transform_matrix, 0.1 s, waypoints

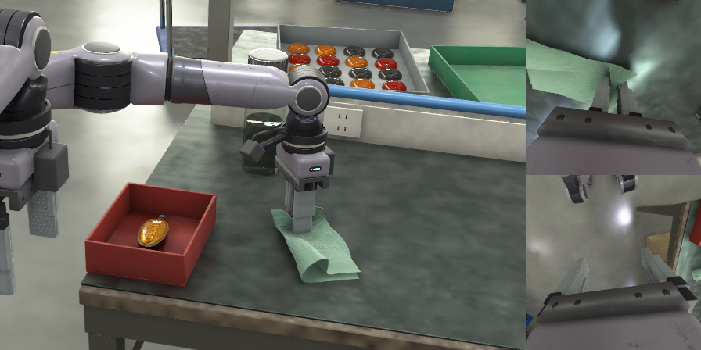R 339 37 978, 0 0 -100, 0 100 0, 94. L 556 521 774, 3 -4 -100, -50 87 -5, 19. Camera 668 -635 1441, -13 88 -45, 98 18 6
right matrix: -1.000 0.000 0.001 0.339 0.000 1.000 0.001 0.037 -0.001 0.001 -1.000 0.978; gripper: 0.094
left matrix: -0.867 -0.497 0.027 0.556 -0.498 0.866 -0.041 0.521 -0.003 -0.049 -0.999 0.774; gripper: 0.019

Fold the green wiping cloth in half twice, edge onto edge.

right matrix: -1.000 0.000 0.000 0.339 0.000 1.000 0.001 0.037 0.000 0.001 -1.000 0.978
left matrix: -0.870 -0.493 0.014 0.559 -0.493 0.870 -0.027 0.516 0.001 -0.031 -1.000 0.773; gripper: 0.011
